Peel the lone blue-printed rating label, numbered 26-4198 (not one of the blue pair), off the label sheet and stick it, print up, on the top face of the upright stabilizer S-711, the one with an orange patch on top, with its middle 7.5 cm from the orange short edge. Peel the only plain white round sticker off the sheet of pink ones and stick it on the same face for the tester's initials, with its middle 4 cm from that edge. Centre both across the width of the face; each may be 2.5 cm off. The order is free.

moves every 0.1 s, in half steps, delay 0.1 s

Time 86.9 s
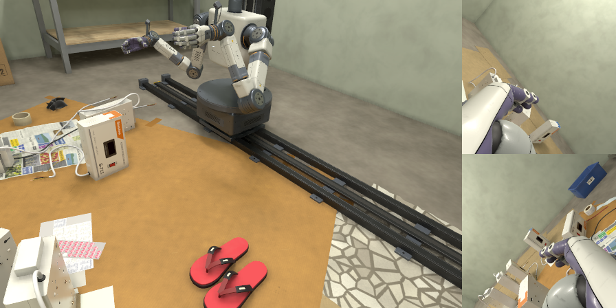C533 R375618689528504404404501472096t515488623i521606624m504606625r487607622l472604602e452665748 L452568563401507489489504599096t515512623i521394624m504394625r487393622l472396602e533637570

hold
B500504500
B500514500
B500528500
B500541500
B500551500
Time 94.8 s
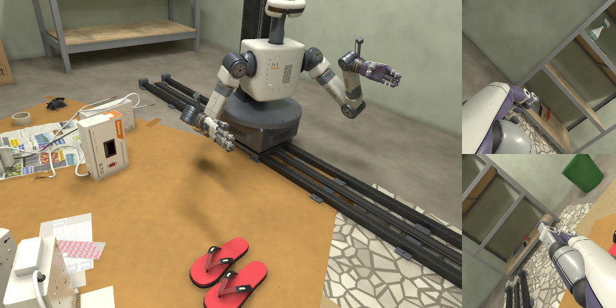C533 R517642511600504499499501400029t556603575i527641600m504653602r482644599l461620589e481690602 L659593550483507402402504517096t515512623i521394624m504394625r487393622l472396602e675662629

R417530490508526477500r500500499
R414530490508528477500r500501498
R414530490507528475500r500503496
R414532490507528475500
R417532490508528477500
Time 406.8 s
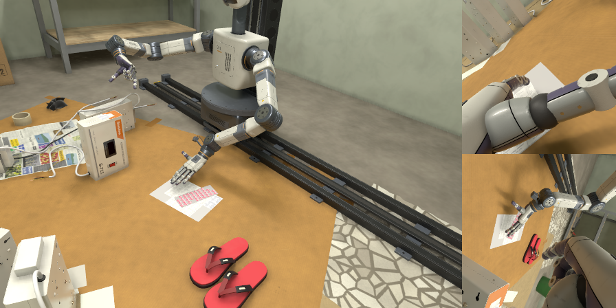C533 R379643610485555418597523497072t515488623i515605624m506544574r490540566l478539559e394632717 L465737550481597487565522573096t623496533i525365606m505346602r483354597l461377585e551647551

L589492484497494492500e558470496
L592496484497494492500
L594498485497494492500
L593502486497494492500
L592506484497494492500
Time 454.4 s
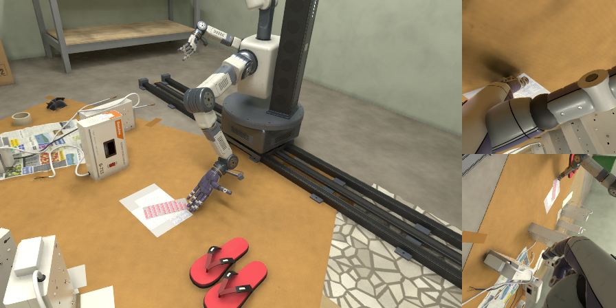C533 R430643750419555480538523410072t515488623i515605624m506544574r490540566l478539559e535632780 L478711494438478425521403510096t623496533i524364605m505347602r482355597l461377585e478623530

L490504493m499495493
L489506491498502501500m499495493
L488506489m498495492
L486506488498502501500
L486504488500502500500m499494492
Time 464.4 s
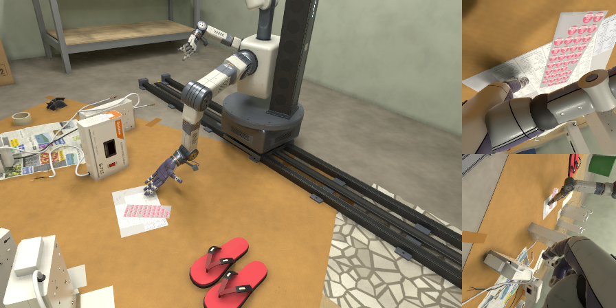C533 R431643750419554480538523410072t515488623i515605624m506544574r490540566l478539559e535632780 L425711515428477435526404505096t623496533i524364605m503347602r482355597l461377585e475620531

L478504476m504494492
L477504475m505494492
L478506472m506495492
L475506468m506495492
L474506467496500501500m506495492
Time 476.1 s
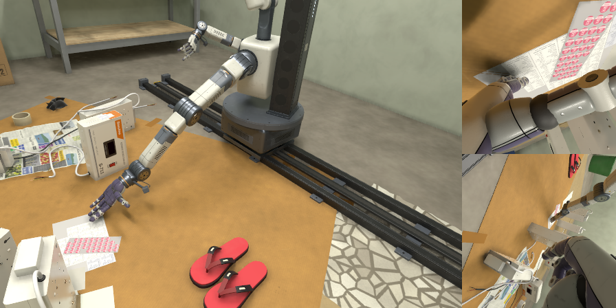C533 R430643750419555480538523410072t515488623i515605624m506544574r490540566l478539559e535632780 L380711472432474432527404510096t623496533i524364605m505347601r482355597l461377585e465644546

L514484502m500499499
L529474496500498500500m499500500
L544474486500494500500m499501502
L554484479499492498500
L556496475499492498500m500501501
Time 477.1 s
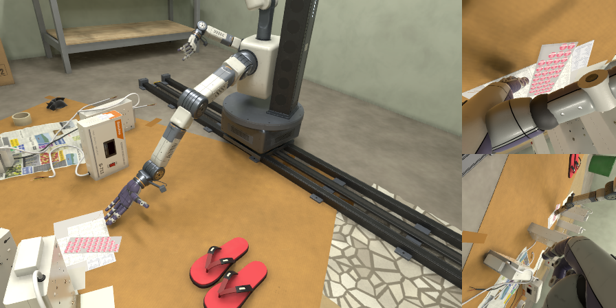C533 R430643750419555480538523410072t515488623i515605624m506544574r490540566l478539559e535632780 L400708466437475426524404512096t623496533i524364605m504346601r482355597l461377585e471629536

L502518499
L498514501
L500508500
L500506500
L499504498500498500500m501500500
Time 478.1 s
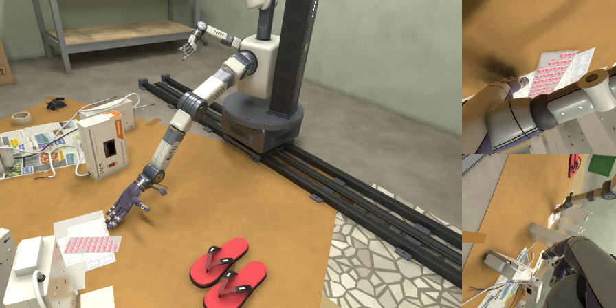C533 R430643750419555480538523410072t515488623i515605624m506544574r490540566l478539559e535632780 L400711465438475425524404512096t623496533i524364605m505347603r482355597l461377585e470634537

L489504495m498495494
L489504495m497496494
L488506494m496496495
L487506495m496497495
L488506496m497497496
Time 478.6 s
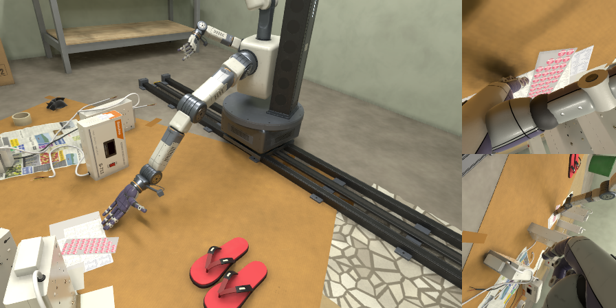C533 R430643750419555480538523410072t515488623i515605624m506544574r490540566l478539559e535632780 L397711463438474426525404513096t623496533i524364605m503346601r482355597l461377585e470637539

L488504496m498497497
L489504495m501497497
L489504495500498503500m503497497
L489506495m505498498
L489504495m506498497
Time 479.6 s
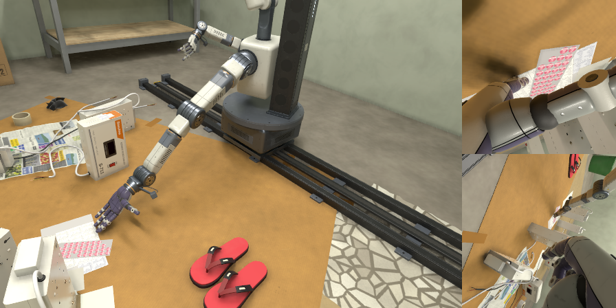C533 R430643750419555480538523410072t515488623i515605624m506544574r490540566l478539559e535632780 L391711459439474425526404513096t623496533i524364605m508346602r482355597l461377585e468646545

L492506499m489495492
Lm489495492e503544532
Lm493495492
Lm501495492
L500506503500498500500m508495492
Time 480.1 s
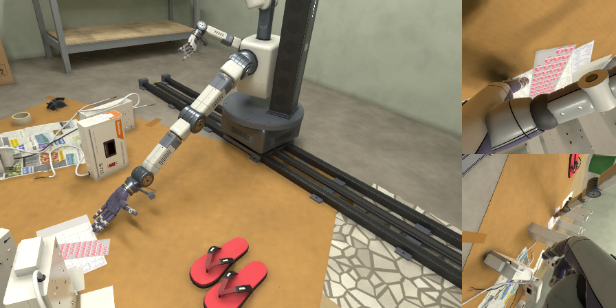C533 R430643750419555480538523410072t515488623i515605624m506544574r490540566l478539559e535632780 L390711459439473425526404514096t623496533i524364605m497345600r482355597l461377585e468656551

Lm515495492
L501506502m515495492
Lm516495492e500494497
Lm511495492
Lm505495492
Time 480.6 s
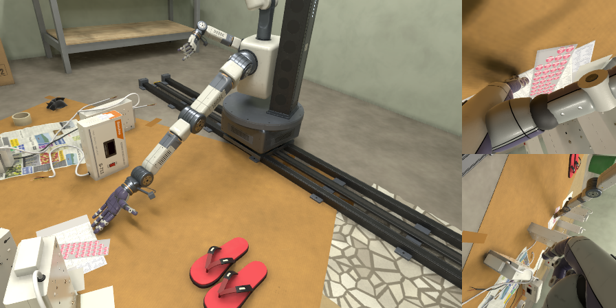C533 R431643750419554480538523410072t515488623i515605624m506544574r490540566l478539559e535632780 L390711459440473425527405514096t623496533i524364605m511346601r482355597l461377585e468656552

Lm495495492
Lm487495492
Lm485497494
Lm485498497
Lm487501501
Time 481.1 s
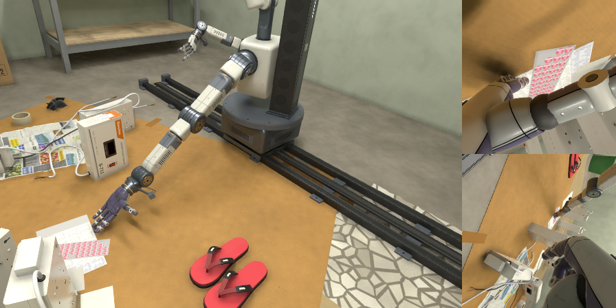C533 R430643750419555480538523410072t515488623i515605624m506544574r490540566l478539559e535632780 L390711459440473425526404514096t623496533i524364605m501346599r482355597l461377585e468656551

Lm495506508
Lm506505508
Lm514504506
Lm510498499
Lm504496496
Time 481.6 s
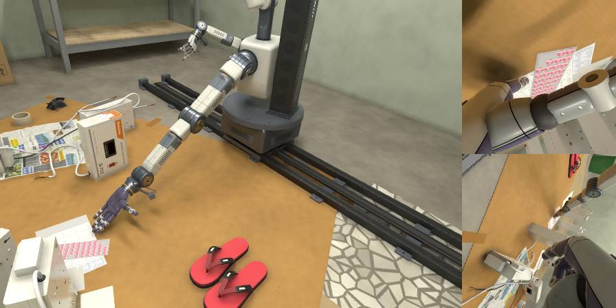C533 R430643750419555480538523410072t515488623i515605624m506544574r490540566l478539559e535632780 L390712459440473425525404514096t623496533i524364605m504351607r482355598l461377585e468656552

Lm499496495
Lm499497496
Lm499494493
Lm500495493
Lm500494492
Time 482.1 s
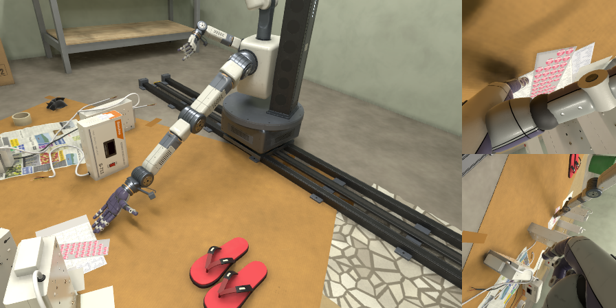C533 R430643750419555480538523410072t515488623i515605624m506544574r490540566l478539559e535632780 L390711459440473425526404514096t623496533i524364605m504347603r482355598l461377585e468656552

Lm500494492
hold
Lm499495492
Lm499495492
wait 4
Lm500494492
hold
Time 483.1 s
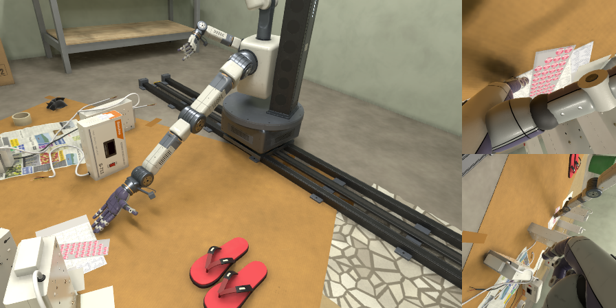C533 R430643750419555480538523410072t515488623i515605624m506544574r490540566l478539559e535632780 L390711459440473425526404514096t623496533i524364605m504346602r482355598l461377585e468656552

hold
Lm501495492
hold
hold
hold
L504506502e495470479
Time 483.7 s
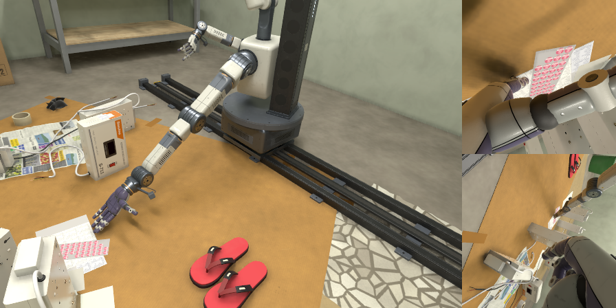C533 R430643750419555480538523410072t515488623i515605624m506544574r490540566l478539559e535632780 L390711459440473425526405514096t623496533i524364605m505346601r482355598l461377585e468656552

L509502506m500494492
L515492511m499494492
L522482517
L529468524500502500500m500495492
L537452528497502502500
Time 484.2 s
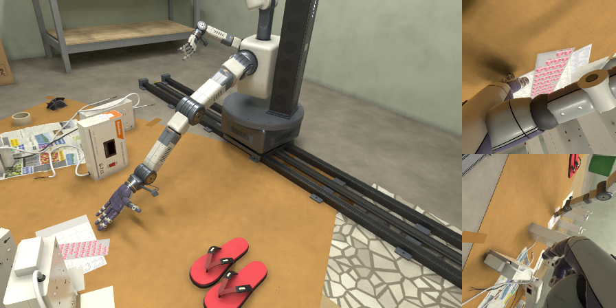C533 R430643750419555480538523410072t515488623i515605624m506544574r490540566l478539559e535632780 L393709461440473425526404514096t623496533i524364605m504341595r482355598l461377585e468641542

L545436537m500504505
L550426543495500503500m500507509
L555418547m500506508
L560418551496500505500m500503504
L564418553496500505500
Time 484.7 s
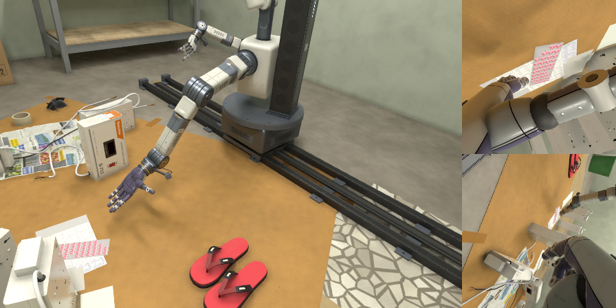C533 R430643750419555480538523410072t515488623i515605624m506544574r490540566l478539559e535632780 L406692472440470426528405516096t623496533i524364605m504346601r482355597l461377585e476615530

L565420554493500505500
L561428552493500505500
L557434550
L552446542496500505500
L544456535493500505500e532466497
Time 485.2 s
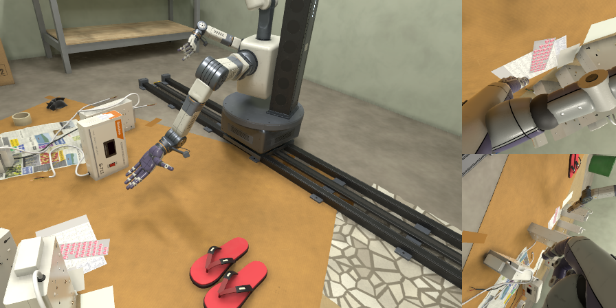C533 R430643750419555480538523410072t515488623i515605624m506544574r490540566l478539559e535632780 L421673486441466426531407518096t623496533i524364605m504347602r482355597l461377585e489594526

L530472525495500503500
L518482515
L509492506
hold
hold
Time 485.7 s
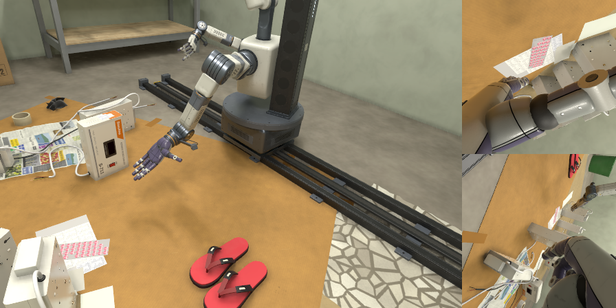C533 R430643750419555480538523410072t515488623i515605624m506544574r490540566l478539559e535632780 L427667491442463427532408521096t623496533i524364605m504347602r482355597l461377585e495588526

hold
hold
hold
hold
hold
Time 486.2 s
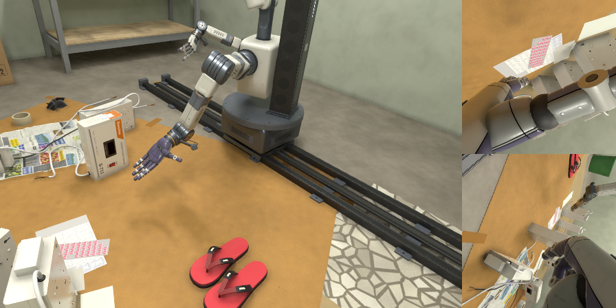C533 R430643750419555480538523410072t515488623i515605624m506544574r490540566l478539559e535632780 L427667491442463427532408521096t623496533i524364605m504347602r482355597l461377585e495588526

hold
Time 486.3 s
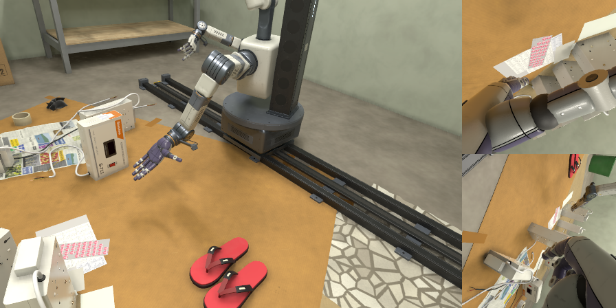C533 R430643750419555480538523410072t515488623i515605624m506544574r490540566l478539559e535632780 L427667491442463427532408521096t623496533i524364605m504347602r482355597l461377585e495588526

hold
hold
hold
hold
hold
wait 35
done
